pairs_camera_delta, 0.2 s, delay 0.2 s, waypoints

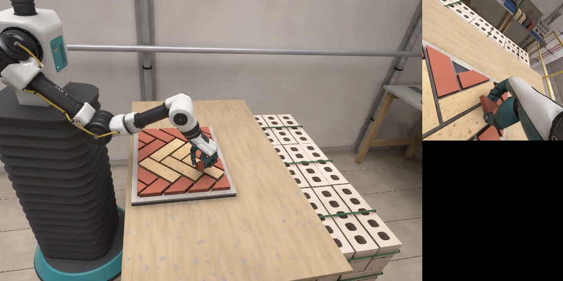R -37 80 1000, -23 80 56, 97 17 16, 27, tips 15 24 125, 24 65 126, 6 65 125, -10 42 57, -22 41 51. Base. Camera 1616, 8 -82 -57

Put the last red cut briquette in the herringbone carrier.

position x=+40 y=-48 z=+76 rotation rx=+0.2 ry=-3.8 rz=-0.8 grip=-14 thumb thumb_x=+1 thumb_y=+10 thumb_z=-2 index index_x=-1 index_y=-5 index_z=-1 middle middle_x=+0 middle_y=-5 middle_z=-2 ring ring_x=+0 ring_y=+0 ring_z=+0 little little_x=+1 little_y=+0 little_z=+1 | base forward=+0 left=+0 turn_left=+0.0
